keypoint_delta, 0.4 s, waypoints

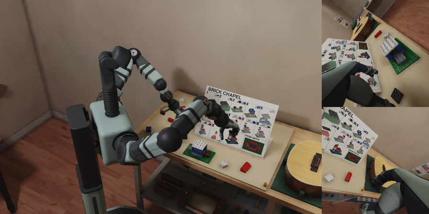R 280 1002 1174, 0 100 -1, 91 1 42, 45, tips 12 10 104, 19 68 105, 5 68 105, -8 34 55. L 99 1213 1523, 1 100 3, -95 0 30, 72, tips 13 3 105, 20 -80 107, 6 -84 106, -8 -34 55. Base. Camera 1335, -1 58 81, 100 2 0

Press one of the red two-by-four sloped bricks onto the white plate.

R500500501495500498504500502t500500500i500501500m500501500r500500499 L463517657488499473505500519t500502499i500496499m500499500r500500500 B500500500
